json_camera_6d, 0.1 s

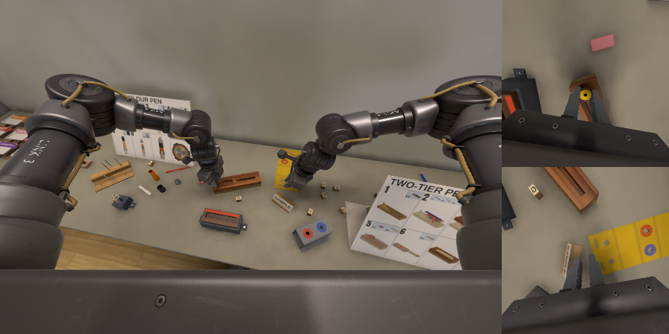R 143 62 656, -23 45 86, 28 -82 50, 14. L -150 62 705, 0 59 81, 37 -75 55, 19. Base. Head 0 54. Camera 665, 0 -59 -81
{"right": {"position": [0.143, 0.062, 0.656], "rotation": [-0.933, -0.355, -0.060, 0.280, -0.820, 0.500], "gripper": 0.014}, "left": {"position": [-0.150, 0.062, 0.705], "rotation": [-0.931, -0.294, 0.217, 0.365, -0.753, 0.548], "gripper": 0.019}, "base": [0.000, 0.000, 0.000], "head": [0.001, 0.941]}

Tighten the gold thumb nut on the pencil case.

{"right": {"position": [0.143, 0.062, 0.657], "rotation": [-0.933, -0.355, -0.059, 0.280, -0.819, 0.501], "gripper": 0.014}, "left": {"position": [-0.149, 0.064, 0.708], "rotation": [-0.631, -0.626, 0.459, 0.776, -0.510, 0.371], "gripper": 0.000}, "base": [0.000, 0.000, 0.000], "head": [0.001, 0.940]}
